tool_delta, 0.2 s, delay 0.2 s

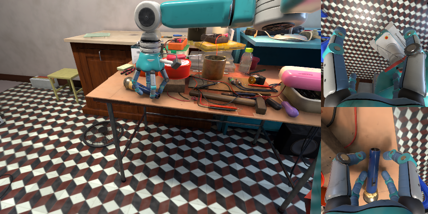R -33 230 481, -3 100 2, -98 -2 -22, 49, tips 0 -31 123, 31 0 123, 0 31 123, -31 0 123. L -175 -170 199, 0 100 0, 73 0 68, 126, tips 0 73 123, 73 0 123, 0 -73 123, -73 0 123. Camera 251, 0 52 85, 100 0 0

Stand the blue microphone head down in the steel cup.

R501497502500499507488t500506500i495500500m500494500r504500500 L500500500
